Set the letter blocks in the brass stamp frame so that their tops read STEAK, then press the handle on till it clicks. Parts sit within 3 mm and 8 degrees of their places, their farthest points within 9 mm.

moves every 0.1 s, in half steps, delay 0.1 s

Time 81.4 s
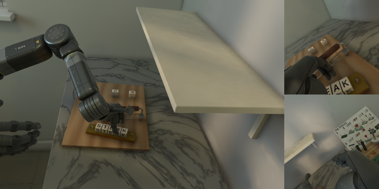C535 R446587341550534579584502446096t515488623i521606624m504606625r487607622l472604602e410606249 L496657418522597508487511401039t515480624i524426625m507426626r490460566l479461559e439594450

L506436551492480509500e482476519
L509444565489476512500t500499500i500501500m500501499e483478517
L509460572489472512500t500494499i499503500m500504499e490488515
L508478569492472512500t500498500i500502500m500503500
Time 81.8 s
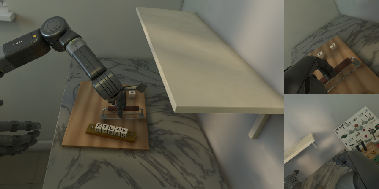C535 R446587341550534579584502446096t515488623i521606624m504606625r487607622l472604602e410607249 L498645429515599505502504400037t515479624i524427625m507427625r490460566l479461559e435589454

L508496559493478510500t500496500i500502500m500502500
L505508542494484508500t500490498i500505499m499505499r500499498l500500498
L502508526497490505500t500499500i500501500m500501500r500499500l500500501
L499504512r500500501l500500501
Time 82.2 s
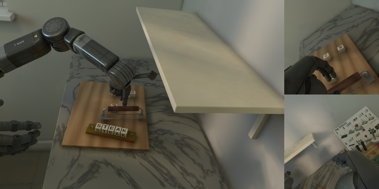C535 R446587341550535579584502446096t515488623i521606624m504606625r487607622l472604602e410606249 L499645440507600501517500401024t515471623i524431625m506432625r490460565l479461558e435590457

L498500503t500505501
hold
hold
hold
L497504501
